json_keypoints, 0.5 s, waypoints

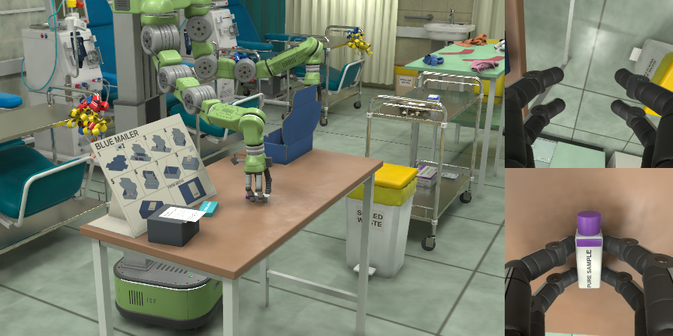R 578 -521 18, 10 0 -99, 6 100 0, 19, tips 19 -17 147, 18 18 147, -18 17 146, -18 -17 146. L 565 299 139, 6 -11 -99, 4 99 -11, 49, tips 18 33 146, 18 -33 146, -18 -33 147, -18 33 146. Base. Camera 1171 -2432 794, -29 90 -32, 95 31 0
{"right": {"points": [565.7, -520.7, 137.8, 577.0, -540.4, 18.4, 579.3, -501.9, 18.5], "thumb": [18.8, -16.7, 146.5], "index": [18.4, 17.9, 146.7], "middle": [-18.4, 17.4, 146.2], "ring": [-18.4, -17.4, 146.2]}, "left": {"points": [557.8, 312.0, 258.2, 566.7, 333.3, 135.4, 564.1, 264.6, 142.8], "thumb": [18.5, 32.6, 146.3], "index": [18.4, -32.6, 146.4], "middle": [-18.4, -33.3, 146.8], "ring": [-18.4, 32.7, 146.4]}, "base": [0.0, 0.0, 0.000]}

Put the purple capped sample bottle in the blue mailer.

{"right": {"points": [559.1, -500.6, 176.1, 570.8, -513.7, 56.8, 572.4, -490.2, 56.7], "thumb": [18.8, -3.8, 141.0], "index": [18.4, -1.3, 138.9], "middle": [-18.4, 1.3, 139.6], "ring": [-18.4, -1.6, 139.8]}, "left": {"points": [557.9, 312.0, 258.1, 566.9, 333.0, 135.4, 564.3, 264.4, 142.8], "index": [18.4, -32.6, 145.9], "middle": [-18.4, -33.3, 146.9], "ring": [-18.4, 32.9, 146.0]}, "base": [-0.1, 0.2, 0.000]}
